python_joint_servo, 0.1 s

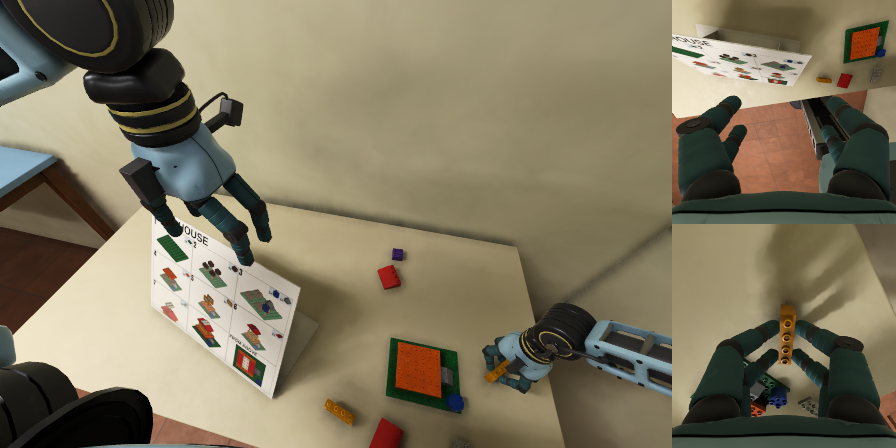R joints 78 63 -120 107 -111 53 4, 377 -300 41, 0 0 -100, -67 -74 0, 12, tips 19 -11 132, 19 18 131, -19 15 131, -19 -13 131. L joints 121 66 -83 132 124 -106 152, 302 209 454, 0 0 -100, -17 -99 0, 89, tips 19 53 131, 19 -52 131, -19 -52 131, -19 52 131. Torso joints 750. Base. Head 14 49. Camera 129 19 708, 64 16 -75, 24 -97 0
right.servo_j([1.355, 1.107, -2.101, 1.864, -1.934, 0.920, 0.077])
right.gripper.move(0.012)
right.move_thumb(0.019, -0.011, 0.132)
right.move_index(0.019, 0.018, 0.131)
right.move_middle(-0.019, 0.015, 0.131)
right.move_ring(-0.019, -0.013, 0.131)
left.servo_j([2.113, 1.150, -1.451, 2.298, 2.161, -1.857, 2.654])
left.gripper.move(0.089)
left.move_thumb(0.019, 0.053, 0.131)
left.move_index(0.019, -0.052, 0.131)
left.move_middle(-0.019, -0.052, 0.131)
left.move_ring(-0.019, 0.052, 0.131)
torso.move(0.750)
base.move(0.000, 0.000, 0.000)
head.move(0.243, 0.847)

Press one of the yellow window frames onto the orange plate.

right.servo_j([1.360, 1.109, -2.098, 1.870, -1.932, 0.927, 0.077])
right.gripper.move(0.000)
right.move_thumb(0.019, 0.004, 0.123)
right.move_index(0.019, -0.010, 0.117)
right.move_middle(-0.019, -0.012, 0.117)
right.move_ring(-0.019, 0.012, 0.117)
left.move_thumb(0.019, 0.052, 0.131)
left.move_index(0.019, -0.053, 0.131)
left.move_middle(-0.019, -0.053, 0.131)
left.move_ring(-0.019, 0.053, 0.131)
